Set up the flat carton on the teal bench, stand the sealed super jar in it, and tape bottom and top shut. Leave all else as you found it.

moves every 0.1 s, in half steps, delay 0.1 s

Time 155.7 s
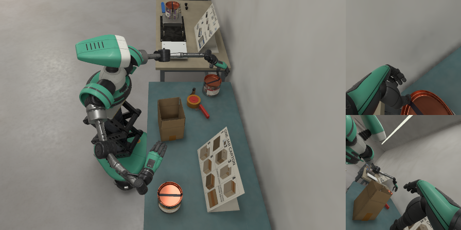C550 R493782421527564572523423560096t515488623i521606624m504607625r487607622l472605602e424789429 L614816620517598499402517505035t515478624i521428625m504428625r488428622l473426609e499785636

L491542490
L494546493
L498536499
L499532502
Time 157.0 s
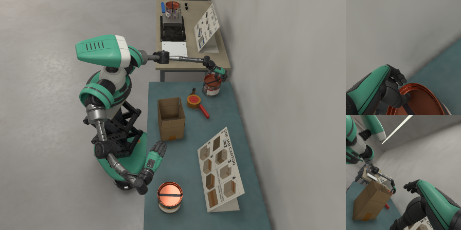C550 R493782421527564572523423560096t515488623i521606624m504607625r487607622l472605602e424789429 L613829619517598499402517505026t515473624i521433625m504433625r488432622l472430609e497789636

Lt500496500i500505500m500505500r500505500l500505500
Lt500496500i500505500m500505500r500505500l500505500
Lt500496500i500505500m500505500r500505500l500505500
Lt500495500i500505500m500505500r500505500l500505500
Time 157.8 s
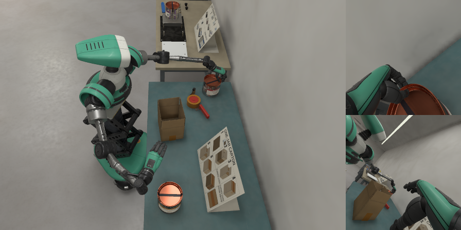C550 R493782421527564572523423560096t515488623i521606624m504607625r487607622l472605602e424789429 L613829619517598499402517505006t515463625i521444626m504439625r488445622l472443609e497789636

Lt500495500r500504500l500504500
Lt500494498i500506498m500502499r500502499
Lt502482492i499514496m500505498r500504498
Lt503473486i499519493m500508497r501505497
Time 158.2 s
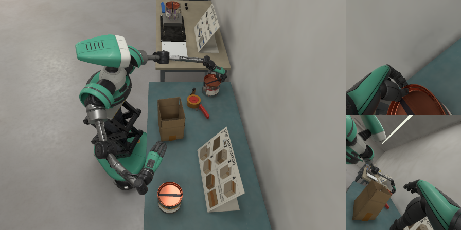C550 R493782421527564572523423560096t515488623i521606624m504607625r487607622l472605602e424789429 L613829619517598499402517505002t515460624i521445626m504441624r487447622l472447609e497789636

Lt503477489i499516494m500505498
Lt503477490l500501500
Li497516493r500504498
Lt503474487i498518492m501504498
Lt504472486i497519491m501505498
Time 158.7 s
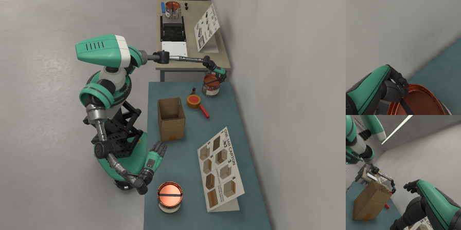C550 R493782421527564572523423560096t515488623i521606624m504607625r487607622l472605602e424789429 L613829619517598499402517505000t515460624i522446626m504443624r487447621l472448609e497789636

L500490500t504471486r501504498e500490504
L500472500i498520491m500505498r501505498
L500452500t504470485
L500440500499500502500
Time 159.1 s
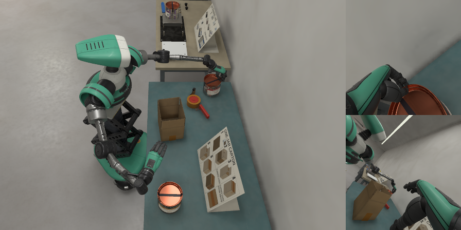C550 R493782421527564572523423560096t515488623i521606624m504607625r487607622l472605602e424789429 L613822619517598499402517504000t516460624i523447626m504444623r488448621l472448609e498787637

L500428500500500504500
L500420500501500507500
L500412500501500509500
L500408500500500511500
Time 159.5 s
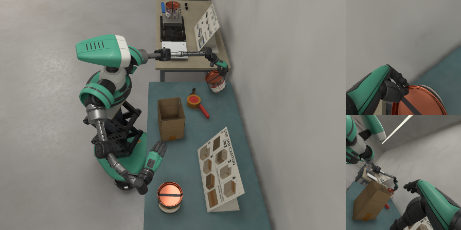C550 R493782421527564572523423560096t515488623i521606624m504607625r487607622l472605602e424789429 L613808619513599499401513504000t515461624i523448626m504445623r488449621l472448609e501781635

L500428500501502509500
L498464499
L498490499501500503500
hold
